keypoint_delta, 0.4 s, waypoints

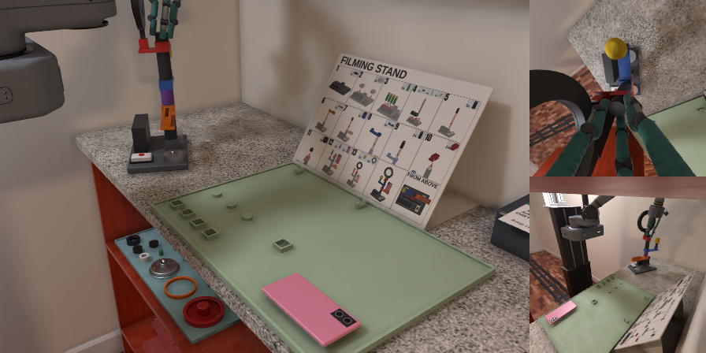R -250 181 1209, -19 98 -8, 69 19 70, 32. Camera 1386, 0 43 90, 100 1 0

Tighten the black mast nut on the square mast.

R502502488490501544505499501
